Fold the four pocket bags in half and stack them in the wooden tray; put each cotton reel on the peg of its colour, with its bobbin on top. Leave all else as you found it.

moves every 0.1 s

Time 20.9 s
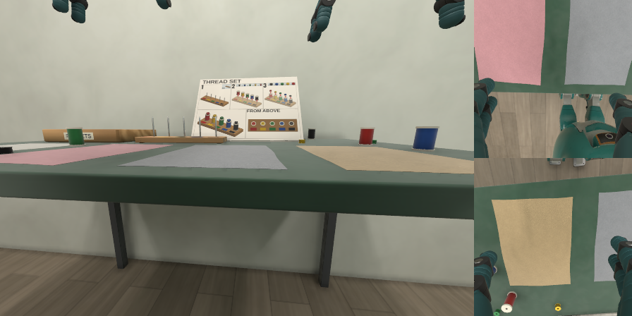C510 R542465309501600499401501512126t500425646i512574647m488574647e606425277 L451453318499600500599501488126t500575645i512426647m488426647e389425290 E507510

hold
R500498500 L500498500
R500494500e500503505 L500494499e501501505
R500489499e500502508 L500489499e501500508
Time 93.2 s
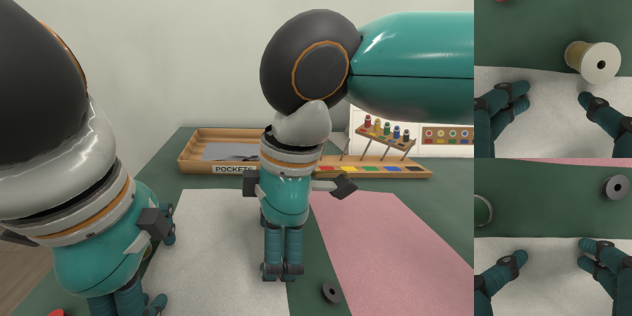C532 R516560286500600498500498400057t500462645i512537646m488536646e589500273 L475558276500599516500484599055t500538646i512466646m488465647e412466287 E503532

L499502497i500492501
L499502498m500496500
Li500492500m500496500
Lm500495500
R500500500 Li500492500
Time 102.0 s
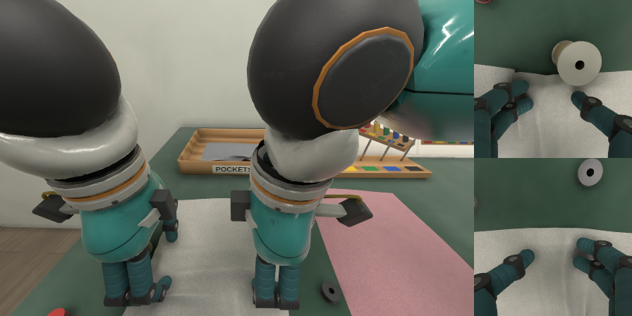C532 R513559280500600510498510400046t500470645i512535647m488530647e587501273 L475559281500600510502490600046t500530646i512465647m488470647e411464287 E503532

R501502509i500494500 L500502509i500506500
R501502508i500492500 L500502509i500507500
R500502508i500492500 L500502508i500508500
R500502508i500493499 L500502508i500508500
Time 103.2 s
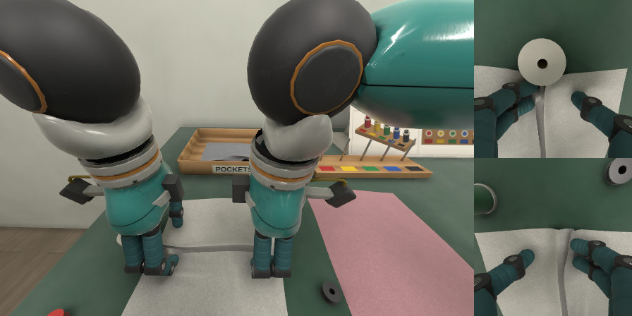C532 R513560290500599510499510401042t500470645i512528646m488530647e587501278 L475560291500599511501489599040t500530646i512474646m488471646e411464290 E503532

Li500497501
hold
R500501501 Li500497500m500500501
Rt500502500i500499500m500497500 Lt500498499i500499500m500502500
R500501500t500504500i500498500 L500501499t500497499i500502500
R500501499499500500500t500501500i500499500m500498500 L500501499499500500500t500498500i500501500
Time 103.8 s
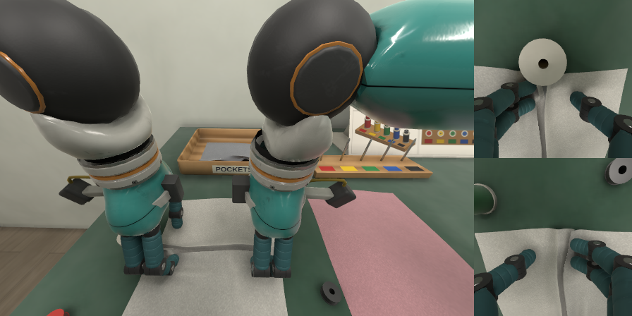C532 R513561290500599510499510401038t500472645i512527646m488528647e587501278 L475560290500599510501490599038t500528645i512474646m488472646e411464290 E503532

R500501499t500503500i500498500m500497500 L500501498t500497500i500502500m500503500
R500501498499500500500t500510497i500492498m500491498 L500501498499500500500t500489497i500508498m500509498
R500501497499500500500t500504500i500496500m500495500 L500501497499500500500t500496500i500503500m500504500
R500501498t500504499i500497500m500496499 L500501498498500500500t500497500i500502500m500502500
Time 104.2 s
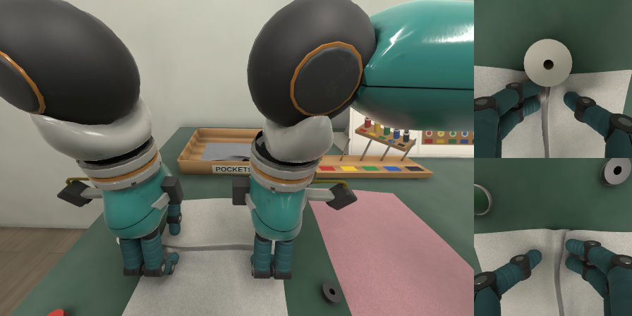C532 R513561289500600508499508400026t500478644i512522645m488522646e587501278 L475560289500600508501492600026t500521644i512478646m488478646e411465290 E503532

R500501498499500500500t500498501i500501501m500501501 L500501498t500493498i500506499m500506499
R500501498t500502500i500499500m500499500 L500501498t500497501i500503501m500503501
R500501497499500500500t500509498i500494499m500493499 L500501497499500500500i500503501m500503501
R500501497498500500500t500503501i500497501m500496501 L499501497t500502501i500500501m500500501
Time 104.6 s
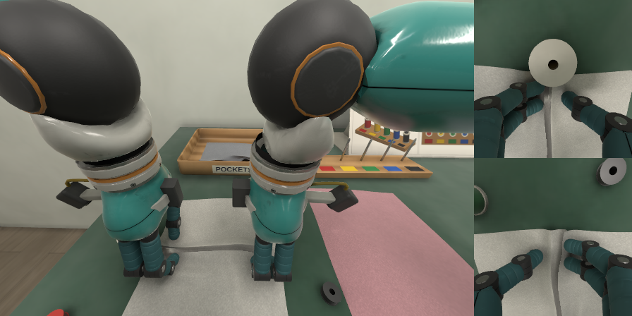C532 R513561288500600507499507400019t500482644i512519645m488518646e587501278 L475561288500600507501493600019t500519645i512483646m488482646e411465290 E503532

R500501497t500502501i500498501m500497501 L499501497498500500500t500492497i500506498m500506498
R500500498499500500500t500501502i500498501m500497501 L500501497t500496500i500504500m500504500
R500501496t500503501i500497501m500496501 L500501497t500498501i500503501
R500501495t500505500i500497500m500496500 L500500495t500500502i500502501m500502501e501498500
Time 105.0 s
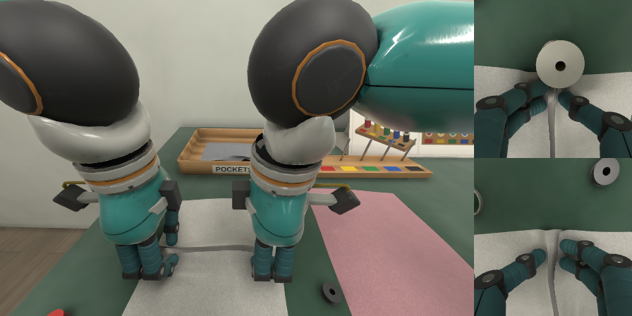C532 R513561287500600505499505400013t500484646i512515646m488513646e587501278 L475561287500600505501495600011t500515645i512487646m488486646e411465290 E503532

R500501496t500505500i500496501m500495500 Lt500497501i500503501m500503501e501498500
Rt500506500i500496501m500495500 Li500503501m500503501
Rt500505500 Lt500495500i500504500m500504500
Rt500505500i500496500m500495500 Lt500495500i500504500m500505500
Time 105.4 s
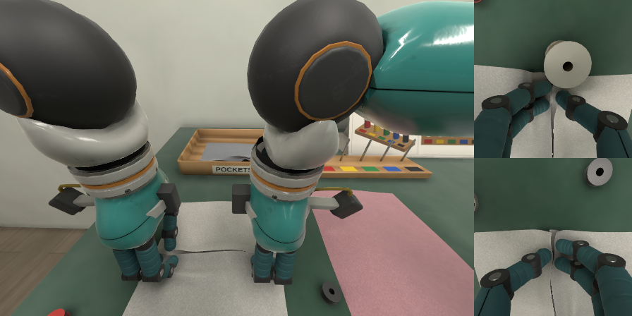C532 R513561286500600505499505400002t500490646i512511647m488508646e587502278 L475561286500600505501495600004t500511645i512491646m488489646e411465290 E503532

Rt500505500i500495500m500495500 L500501501t500495500i500505500m500505500
R500501501t500505500i500495500m500495500 Lt500495500m500505500
Rt500506500i500495500m500495500 Lt500495500i500505500m500505500
Rt500507499i500495500m500494499 Lt500494500i500505500m500506500
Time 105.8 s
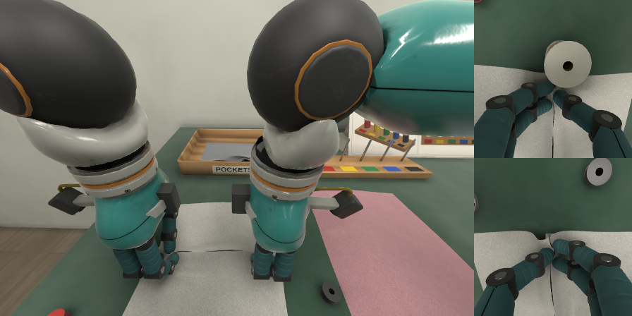C532 R513561286500600505499505400000t500493647i512508647m488506648e587502278 L475561286500600505501495600000t500509647i512493647m488492647e411465290 E503532

Rt500502498i500494499m500494499 Lt500498499i500501500m500506500
Rt500502498i500493499m500498499 Li500501499m500505499
Rt500511495i500493497m500492496 Lt500486493i500510495m500511495
Rt500522490i500487494m500485493 Lt500476488i500517492m500517491
Rt500530483i500481489m500479488 Lt500470483i500522489m500521488
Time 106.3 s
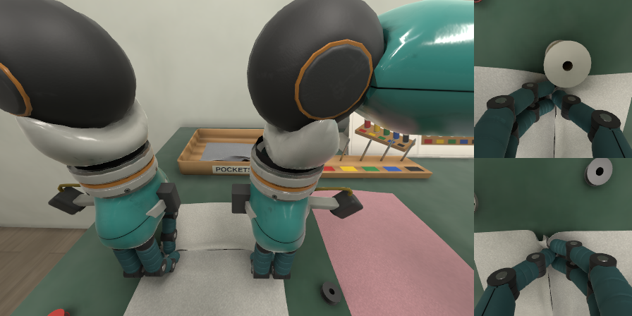C532 R513561286500600505499505400000t500495646i512505647m488505647e587502278 L475561286500600505501495600000t500507646i512494647m488495647e411465290 E503532

Rt500528483m500479488
hold
hold
hold
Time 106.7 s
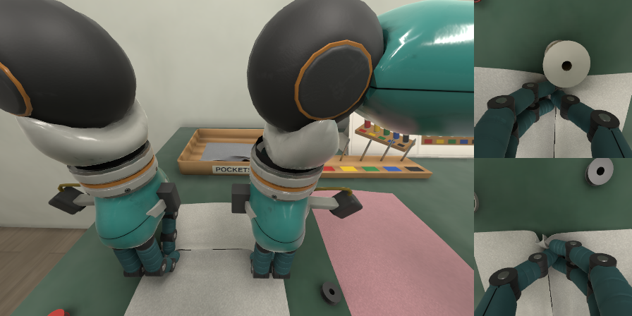C532 R513561286500600506499506400000t500497646i512504646m488505647e587502278 L475561286500600505501495600000t500506646i512494647m488495647e411465290 E503532

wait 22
L500501500
R500499501 L500500500
R500497501 L500497500
R500495501 L500495501
R501494500 L500494501
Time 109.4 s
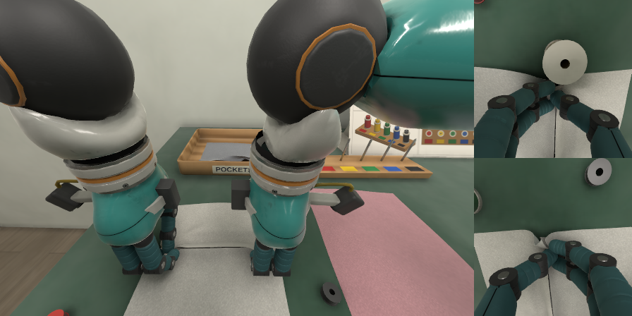C532 R513560286500600505499505400000t500497646i512504646m488505647e587501278 L475559286500600505501495600000t500505646i512494647m488495647e411464289 E503532

R501494500 L500494500
R500494500 L500494499
R500494500 L499494500
R500494500 L499494500
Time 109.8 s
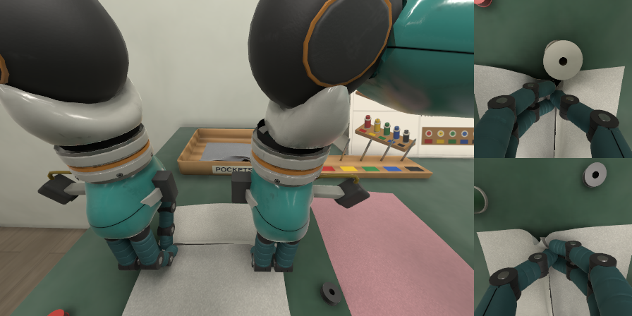C532 R513557286500600506499506400000t500497646i512504646m488505647e587500278 L475556286500600505501495600000t500505646i512494647m488495647e410462289 E503532

R500494500 L500494500
R501494500 L500494500
R501495500 L500495500
R500496500 L500496500
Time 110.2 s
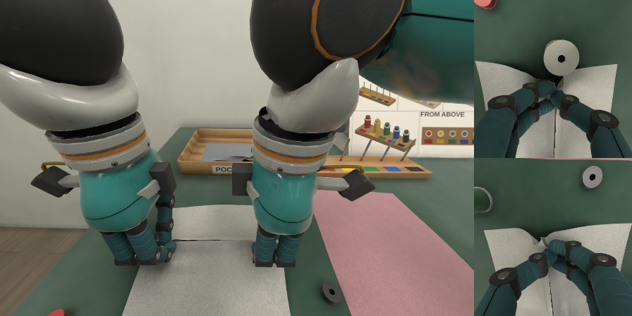C532 R513555286500600506499506400000t500497646i512504646m488505647e587498279 L475554286500600505501495600000t500505646i512494647m488495647e410460289 E503532

R500497500
L499499500
hold
L500500500
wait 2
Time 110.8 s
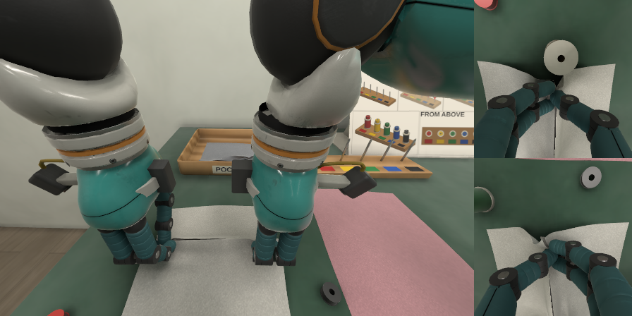C532 R513554286500600505499505400000t500497646i512504646m488505647e587498279 L475554286500600505501495600000t500505646i512494647m488495647e409460289 E503532

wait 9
R500499500 L500499500
R500498500 L500497500
R500494500 L500493500
R500490500 L499491500e499490499
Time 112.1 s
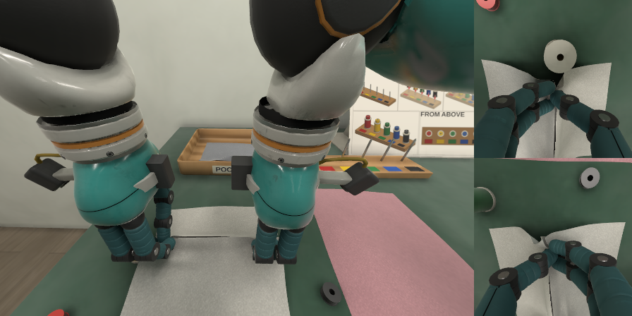C532 R513552286500600505499505400000t500497646i512504646m488505647e587497279 L475552286500600505501495600000t500505646i512494647m488495647e409459288 E503532

R500488500 L499489500
R501488500 L500488500
R501487500 L500487500
R500487500 L500487500
